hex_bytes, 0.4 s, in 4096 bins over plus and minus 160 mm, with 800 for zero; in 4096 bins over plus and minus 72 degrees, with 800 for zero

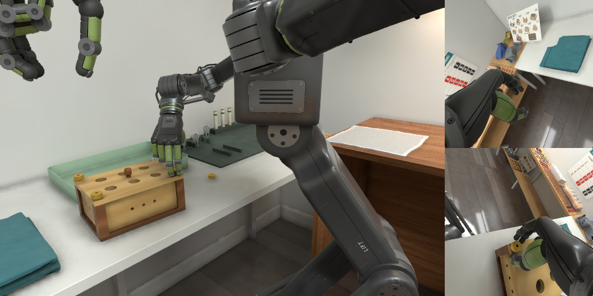R -128 309 789, 0 100 0, -3 0 -100, 31, tips 15 24 124, 24 69 125, 6 70 125, -10 41 66, -22 39 60. L -164 16 331, -1 100 0, 99 1 12, 34, tips 15 -22 124, 23 -71 125, 7 -71 125, -10 -41 66, -21 -39 60. Base. Camera 1192, -1 31 95, 100 3 0

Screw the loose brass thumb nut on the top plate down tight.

7F681380B800800800F5980D8B17D67F77987EC8007967E48008008008058047F3800800800800800800A60800800800800800800800800800800800800800800800800800800
